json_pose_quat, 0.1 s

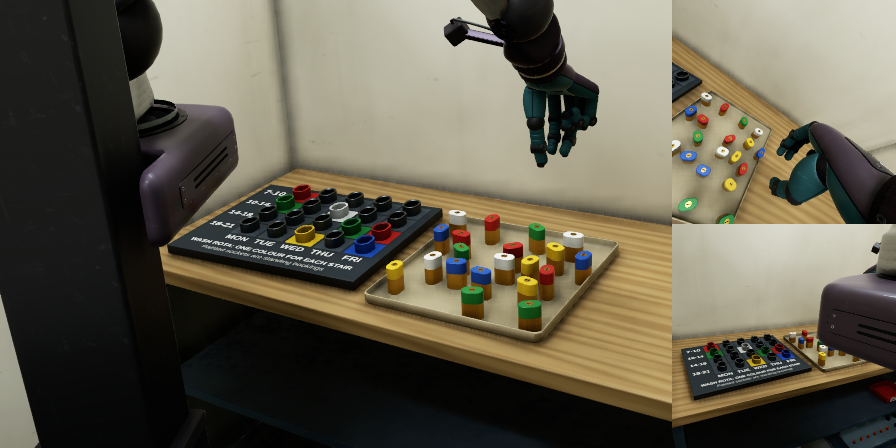R 311 -470 236, 0 1 -100, 89 -45 0, 32, tips 15 23 125, 23 69 125, 6 71 125, -10 40 66, -22 39 60. Camera -842 -457 629, 90 22 -39, 20 -98 -9
{"arm": {"position": [0.311, -0.470, 0.236], "rotation": [0.004, -0.852, -0.524, -0.002], "gripper": 0.032, "thumb": [0.015, 0.023, 0.125], "index": [0.023, 0.069, 0.125], "middle": [0.006, 0.071, 0.125], "ring": [-0.010, 0.040, 0.066], "little": [-0.022, 0.039, 0.060]}}

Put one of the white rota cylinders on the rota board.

{"arm": {"position": [0.345, -0.457, 0.216], "rotation": [0.001, -0.876, -0.482, 0.002], "gripper": 0.026, "thumb": [0.016, 0.028, 0.123], "index": [0.023, 0.065, 0.124], "middle": [0.006, 0.067, 0.124], "ring": [-0.010, 0.040, 0.064], "little": [-0.021, 0.039, 0.058]}}
